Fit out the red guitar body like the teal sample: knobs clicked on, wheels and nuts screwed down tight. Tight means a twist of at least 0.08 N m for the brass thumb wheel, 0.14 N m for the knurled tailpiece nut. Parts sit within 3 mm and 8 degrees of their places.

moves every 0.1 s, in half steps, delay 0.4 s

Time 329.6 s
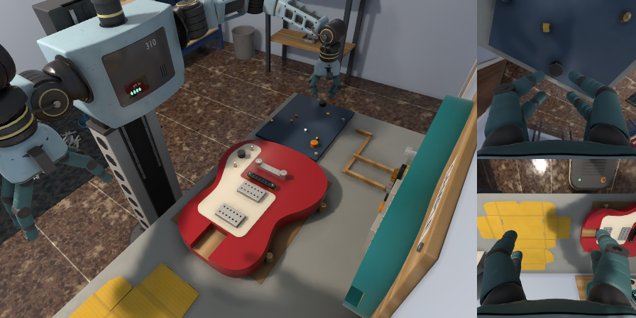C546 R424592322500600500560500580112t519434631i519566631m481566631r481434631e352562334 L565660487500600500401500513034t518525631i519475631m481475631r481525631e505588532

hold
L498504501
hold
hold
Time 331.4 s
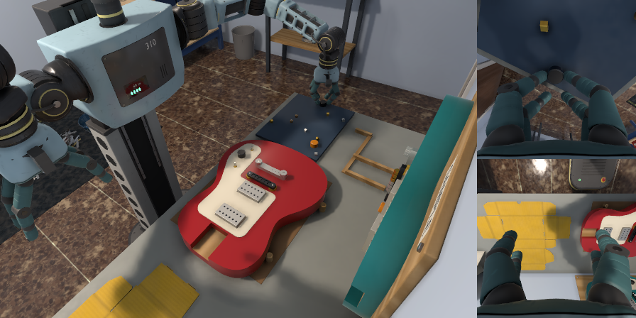C546 R424592322500600500560500580112t519434631i519566631m481566631r481434631e352562334 L565666487500600500401500513023t519518631i519479631m481485631r481514631e506588531

Lm500504500r500496500
Lm500504500r500496500
Lm500504500r500496500
Lt500496499i500504499m500503499r500497499
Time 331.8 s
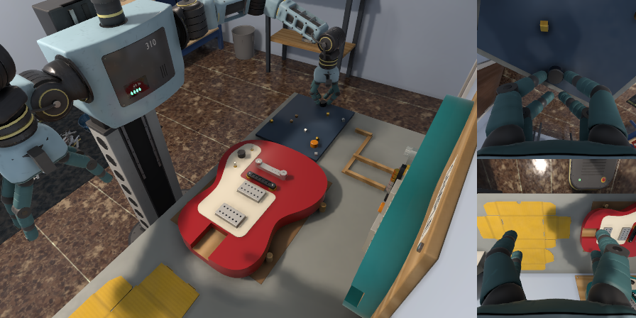C546 R424592322500600500560500580112t519434631i519566631m481566631r481434631e352562334 L565666487500600500401500513023t519518631i519479631m481489631r481510631e506588531

Lt500491497i500512497m500510495r500490495
Lt500487495i500519493m500517491r500483490
Lt500487495i500520492m500518490r500482490
L498494501
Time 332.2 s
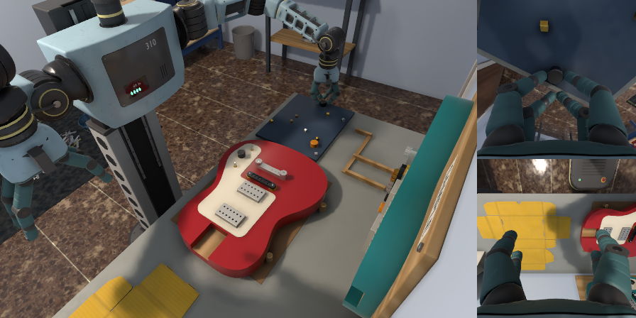C546 R424592322500600500560500580112t519434631i519566631m481566631r481434631e352562334 L565666487500600500401500513022t518517631i519479631m481493631r481506631e506588531

L498484501
L494464496
L487444490
L463430468
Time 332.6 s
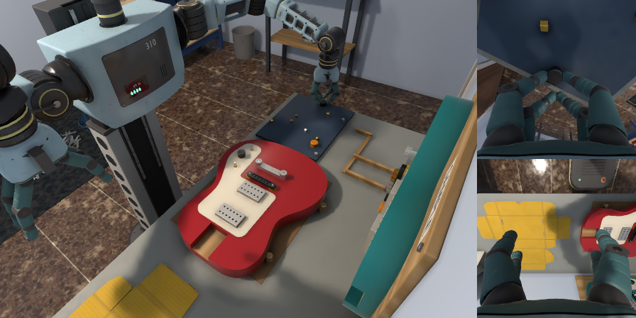C546 R424592322500600500560500580112t519434631i519566631m481566631r481434631e352562334 L565666487500600500401500513018t518515630i519481631m481494630r481505630e506588531

L431428438500502500500
L399436408
L380448388
L367460378500502500500
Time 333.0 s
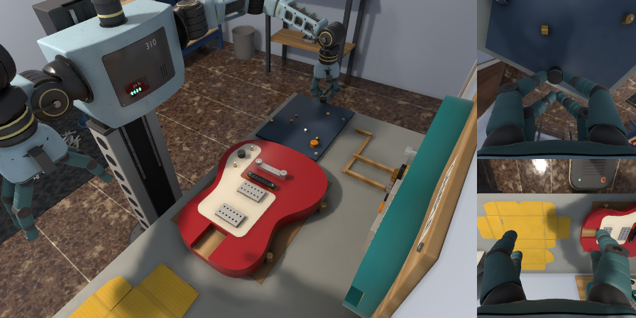C546 R424592322500600500560500580112t519434631i519566631m481566631r481434631e352562334 L563659485500600500401500513018t518515630i519481631m481494630r481505630e505588532

L364470375
L361476374
Re502500499 L358482373499502503500e555480434
L358488371
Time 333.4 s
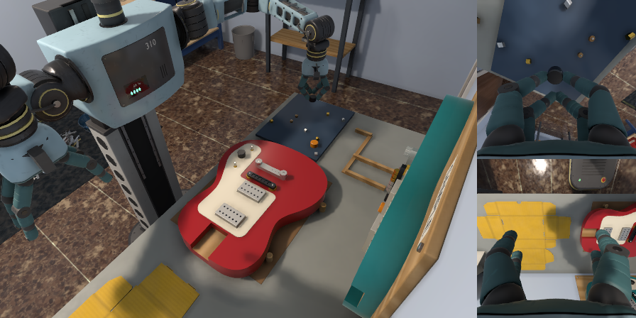C546 R424592322500600500560500580112t519434631i519566631m481566631r481434631e352562334 L547650469501600500401501514018t518515630i519481631m481494630r481505630e504587533

L358494371499504503500
L364502377
L373510386
L392518406e543490380
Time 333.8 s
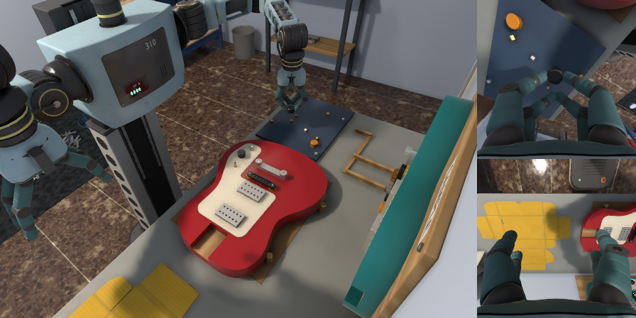C546 R424592322500600500560500580112t519434631i519566631m481566631r481434631e352562334 L528647452501600500401501515018t518515630i519481631m481494630r481505630e509586527

L419526430
L447524457
hold
hold
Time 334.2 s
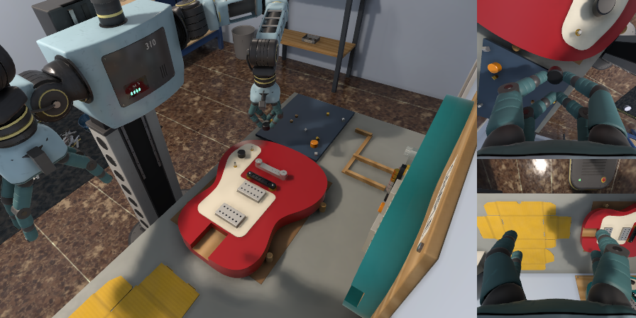C546 R424592322500600500560500580112t519434631i519566631m481566631r481434631e352562334 L505648430501600501401501516018t518515630i519481631m481494630r481505630e521582504

L496502500
hold
hold
hold
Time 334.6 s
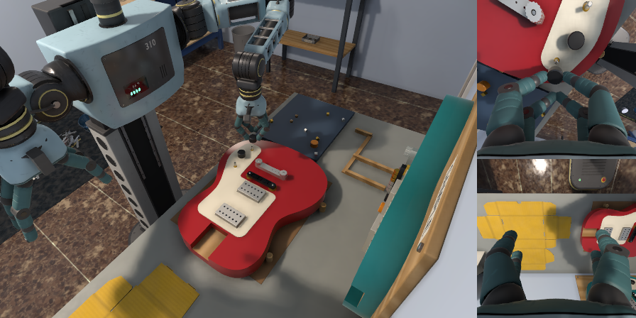C546 R424592322500600500560500580112t519434631i519566631m481566631r481434631e352562334 L499651425500600501401500516018t518515630i519481631m481494630r481505630e523582496

hold
hold
hold
hold
L500500504
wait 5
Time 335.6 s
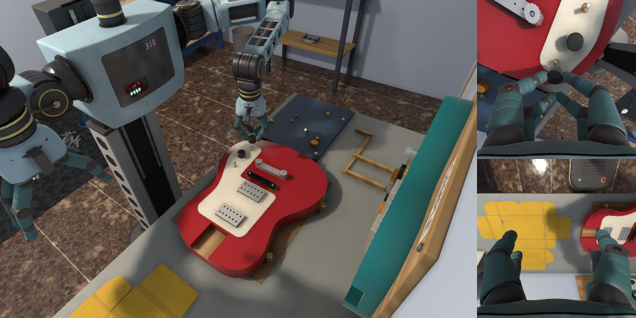C546 R424592322500600500560500580112t519434631i519566631m481566631r481434631e352562334 L499651425500600500401500516018t518515630i519481631m481494630r481505630e523582496

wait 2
L500504494
L497506488
L498508484
L496508486
L498506490
L498506496
hold
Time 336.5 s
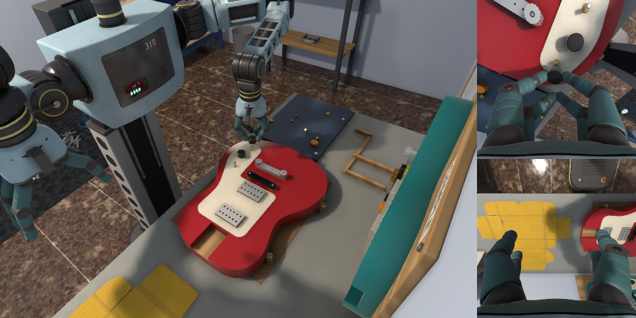C546 R424592322500600500560500580112t519434631i519566631m481566631r481434631e352562334 L499652424500600500401500516018t518515630i519481631m481494630r481505630e524583494

L499506503
L499506503
L499508503
L499508503
